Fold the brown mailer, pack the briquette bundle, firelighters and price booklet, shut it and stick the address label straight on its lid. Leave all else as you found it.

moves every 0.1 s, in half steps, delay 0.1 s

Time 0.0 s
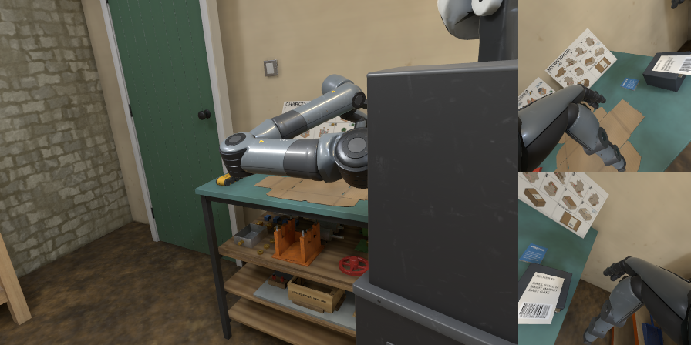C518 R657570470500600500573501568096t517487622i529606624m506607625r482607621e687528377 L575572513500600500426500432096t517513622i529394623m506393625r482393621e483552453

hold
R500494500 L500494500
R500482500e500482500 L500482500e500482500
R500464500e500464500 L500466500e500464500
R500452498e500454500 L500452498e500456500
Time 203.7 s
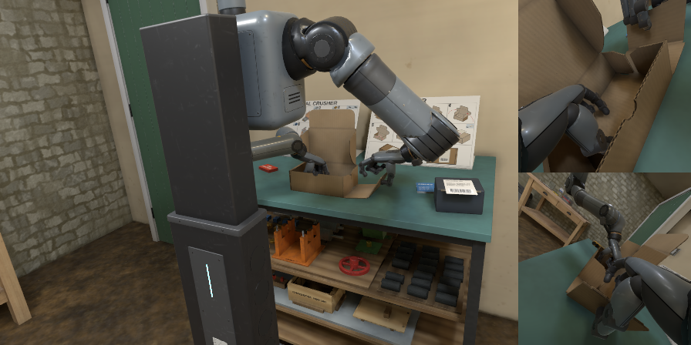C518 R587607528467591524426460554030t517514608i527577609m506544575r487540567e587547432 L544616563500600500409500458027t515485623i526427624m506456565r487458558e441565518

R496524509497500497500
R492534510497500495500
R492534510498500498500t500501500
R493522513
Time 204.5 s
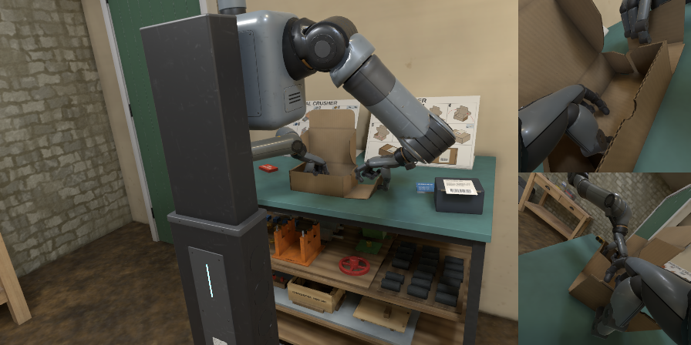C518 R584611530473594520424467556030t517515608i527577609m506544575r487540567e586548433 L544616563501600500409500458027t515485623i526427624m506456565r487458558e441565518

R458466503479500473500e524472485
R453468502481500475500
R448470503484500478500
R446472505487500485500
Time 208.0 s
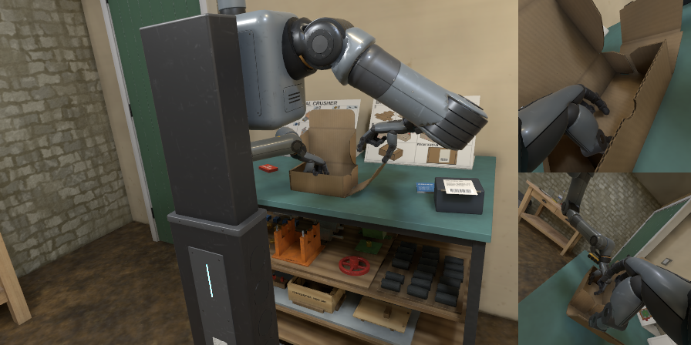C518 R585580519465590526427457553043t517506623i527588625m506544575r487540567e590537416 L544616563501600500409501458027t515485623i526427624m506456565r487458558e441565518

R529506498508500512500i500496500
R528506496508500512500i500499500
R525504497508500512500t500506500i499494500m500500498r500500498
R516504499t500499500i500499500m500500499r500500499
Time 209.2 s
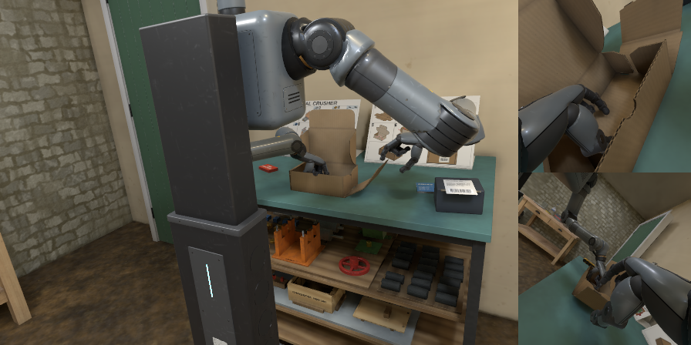C518 R599589511455583534434444549035t517512624i527581625m506544575r487540567e588541419 L544616563501600500409501458027t515485623i526427624m506456565r487458558e441565518

R481566521501500504500
R459534538503500505500e488518516
R447500546505500507500
R445474548508500510500 Lt502490500m500499499r500499499
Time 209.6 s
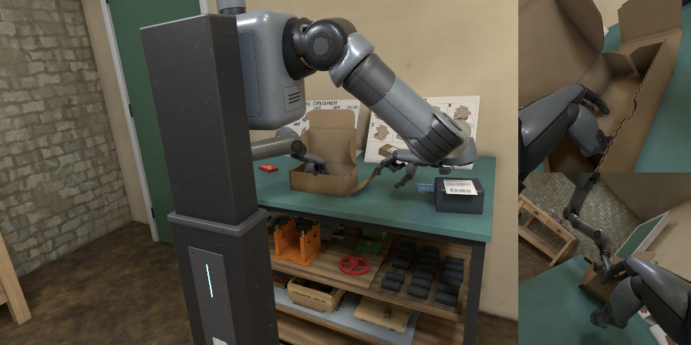C518 R593600515451580536436440547035t517512624i527581625m506544575r487540567e586546426 L544616563501600500409501458027t515485623i526427624m506456565r487458558e441565518

R443466547508500512500
R442470549508500512500
R440478551508500512500
R435488554
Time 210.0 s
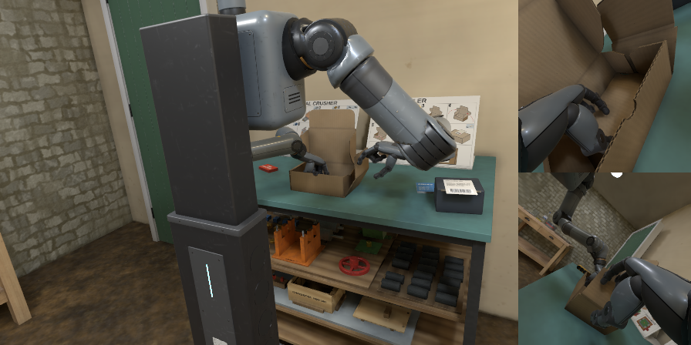C518 R580593525445573540441432543034t517512624i527580625m506544575r487540567e582549426 L544615563500600500409500458028t515485623i526427624m506455564r486457557e441565518

R435500554498500500500i500501500e489512514
R440512553492500490500e497504514 Lt502491500i500503500m500501501r500501501
R449528546481502475500i500503500e510494510
R461536537470502461500e525484507
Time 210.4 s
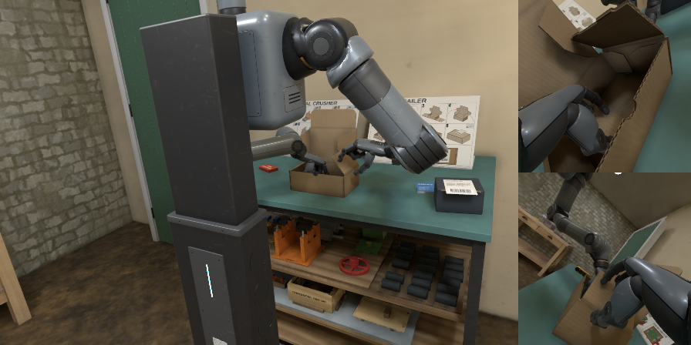C518 R566593535448576538438435545034t517511624i527580625m506544575r487540567e580552429 L544615563500600500409500458027t515485623i526427624m506455565r487458558e441565518

R472540525465500454500i500503500
R480546518465500452500 Lm500500501
R484544515464500449500 Lt502492499
R488536516465502454500 Lr500500501
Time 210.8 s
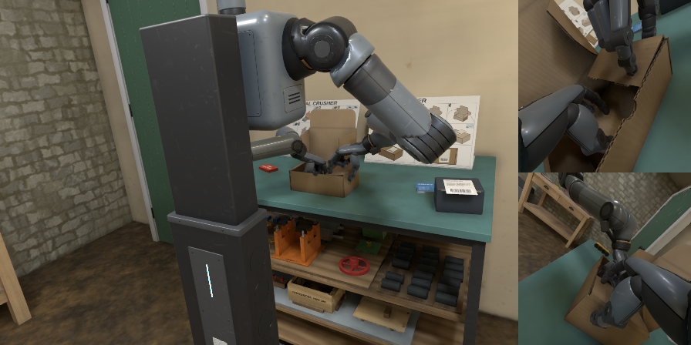C518 R561602538478596516422473557036t517511624i527583625m506544575r487540567e586548433 L544615563500600500409500458027t515484623i526427624m506456566r487458558e441565518

R495522513480502471500i500499500 Li500502500m500500501
R500510508492500488500t501504500i500497500 Lt502492500
Rt500510500i499493500m500500497r500500497 Lt502491500i500503500
Lt502491500i500504500m500500499
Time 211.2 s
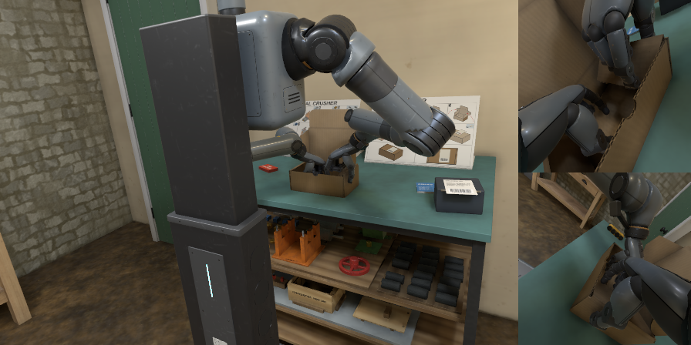C518 R560605539496600503419495559038t517509623i527582625m506544575r487540567e588546439 L544616563501600500409500458027t515484623i526426624m506456567r487458559e441565518

Rt500510500i499494500m500500497r500500497 Lt502490500r500500499
Ri500495500m500500497r500500497
Rt500507500i500497500m500500497r500500497 Lt502490499
Rt500505500i501500500m500500497r500500497 Lt502491499
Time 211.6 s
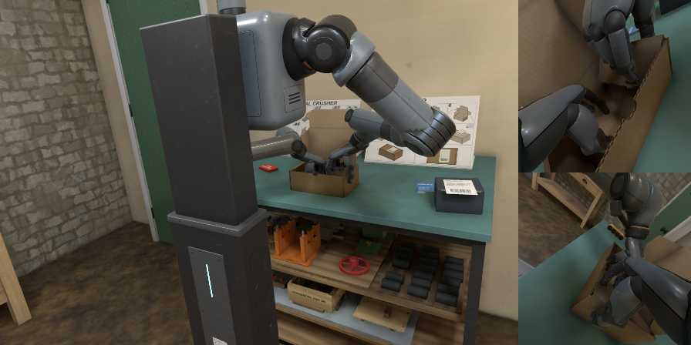C518 R561606539496600503419495559033t517511624i526577625m506544571r487540562e588546439 L544615563500600500409500458027t515484623i526427624m506456566r487458558e441565518

Ri500501500m500500497 Lt502492499i500503500
Rt500512499i500496499r500501499
R501506504t500516498i499491499m500500499 Lt502492500m500500501r500500501
R501506504500500502500t500520497i499488498
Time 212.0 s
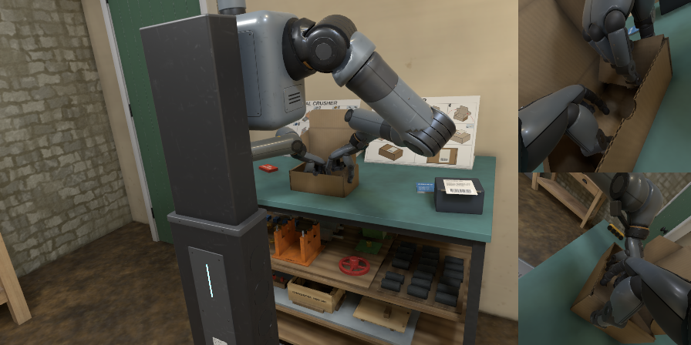C518 R561606539496600503419495559033t517511624i526577625m506544567r487541560e588546439 L544616563501600500409500458027t515485623i526427624m506456566r487458558e441565518

R503506503501500504500t501521497i499488498
R503504503505500507500t502522497i500490498
R503502503505500507500t502522496
R503502505505500507500t502521496i500494499r500500499
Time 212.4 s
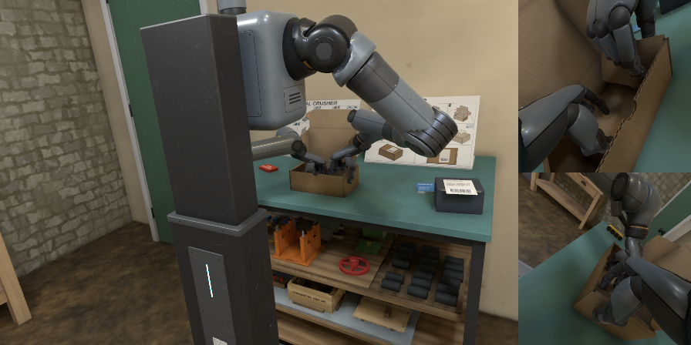C518 R562606538494600505420492559021t516518623i525566623m506544567r487541560e588546438 L544615563500600500409500458027t515485623i526427624m506456567r487458559e441565518

R505502503506500509500t502520496i500494499m500500499
R505500503507498514500t502524494i499489497
R505500503511498517500t502525494i499487496r500501499
R505500503513500517500t502525493i499488496m500500499
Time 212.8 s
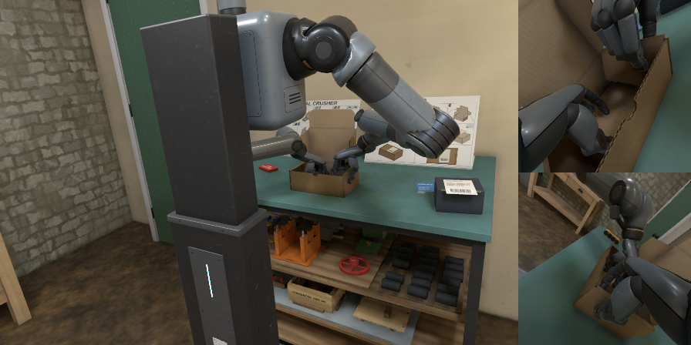C518 R563606537487599509420484558012t516524623i525561622m506544566r487541559e588546435 L544615563500600500409500458027t515485623i526427624m506456567r487458559e441565518

R506500501513500517500t502525493i499490497
R506500501512500519500t502525492m500500499r500500499
R506500501512500519500t503526491i499486495
R508500502512498519500t503527491i499483493m500500499r500500499
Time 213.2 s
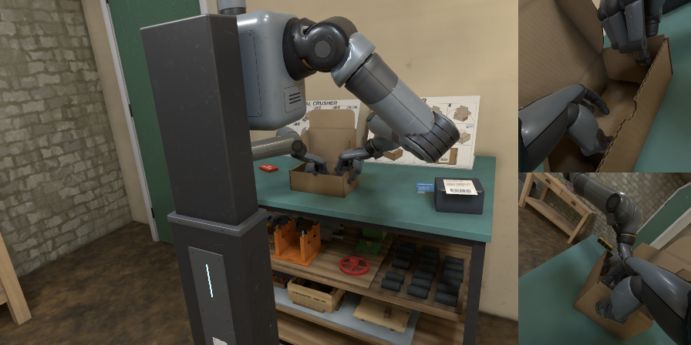C518 R564605536476595518424469557007t516529622i525560623m506544565r487542558e586547432 L544615563500600500409500458027t515485623i526427624m506456567r487458559e441565518

R508500502512498519500t503527491i498480492
R508502500513500517500i498479491m500500499r500501499
R508502500511500515500i498478490 Li500502500m500500501r500500501
R510502500509498514500i498477489
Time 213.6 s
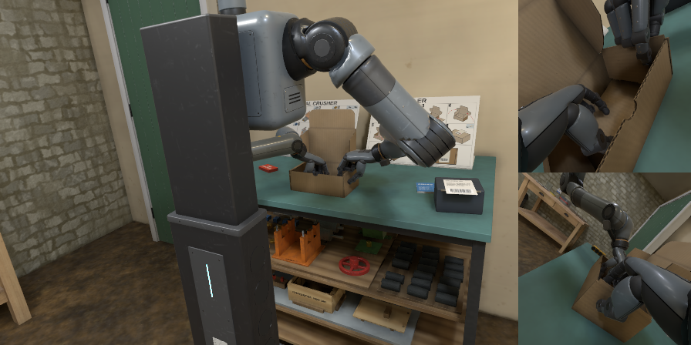C518 R565606535465590527428456554004t516533622i525562624m506545564r486543557e584549431 L544615563500600500409500458027t515485623i526427624m506456567r487458559e441565518

R510504500509498514500t503523491i498476489m500500499
R510504500508500512500
hold
R508502502t502521492i498474488
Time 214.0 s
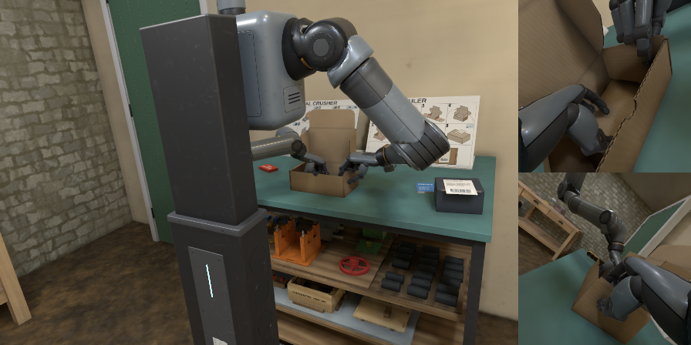C518 R566606535458585532432447551004t516534622i525563625m506545564r486543557e581551431 L544615563500600500409500458027t515484623i526427624m506456567r487458560e441565518

Li500503500m500500499r500500499
hold
R508504502t501516494i498479491
R508510502t501512496i499483493
R508516502t501510497i499485494
R508520502t500507498i499486495
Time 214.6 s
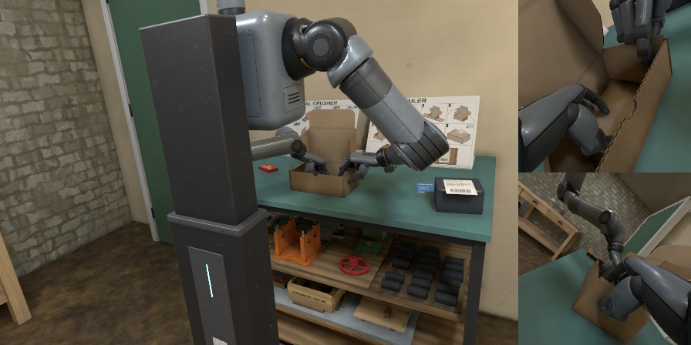C518 R566606535458585532432447551004t516534622i525564625m506546564r486543557e581551431 L544615563500600500409500459027t515484623i526426624m506456567r487458559e441565518

R506526501t500506499i499487496
R506532501t499505499i499488496 L494542501
R505536503494498499500t502507498
R505538503491498494500t502506498i499488496
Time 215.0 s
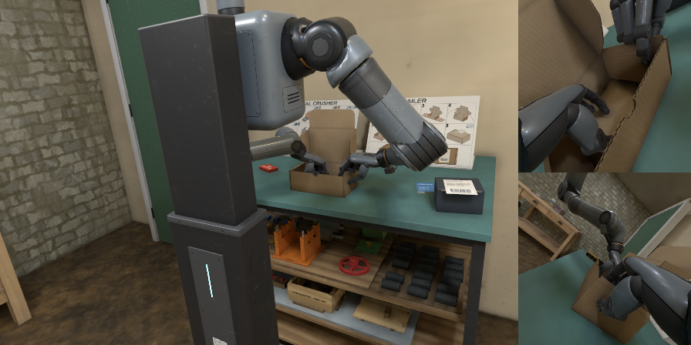C518 R566606535458584533432446550005t516534622i525565625m506546563r486543557e581551431 L543615563500600500409500458026t515483623i526426624m506456567r487458559e441565518

R503538503488500491500t502505499i499489496
R503540503486500491500
R503540503486500491500 L496544501
R503542503484500488500i499490497
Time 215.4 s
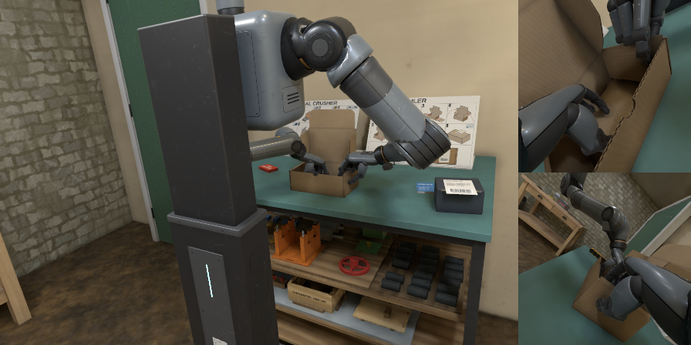C518 R566606535464589529428454552005t517534622i525564625m506546562r486543557e582550431 L543615563501600500409501458026t515483623i526425624m506456567r487458559e441565518

R503542503484500490500
R503544503485500493500
R503544503487500495500i499490497
R505544503489500496500
